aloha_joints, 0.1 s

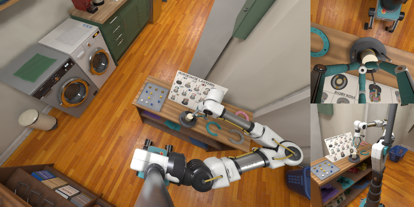R joints 109 65 -96 138 102 -91 6, 413 -229 177, 0 1 -100, 39 92 1, 14, tips 0 -13 199, 11 6 199, -12 7 199. Torso joints 371. Base. Camera 57 5 1014, 40 11 -91, 25 -97 -1
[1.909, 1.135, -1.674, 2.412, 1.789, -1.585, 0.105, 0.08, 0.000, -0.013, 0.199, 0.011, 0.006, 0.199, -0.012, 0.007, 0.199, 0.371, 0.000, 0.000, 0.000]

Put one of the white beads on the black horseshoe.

[1.914, 1.197, -1.714, 2.421, 1.758, -1.586, 0.050, 0.00, 0.000, -0.008, 0.197, 0.002, 0.003, 0.196, -0.003, 0.002, 0.196, 0.371, 0.000, 0.000, 0.000]
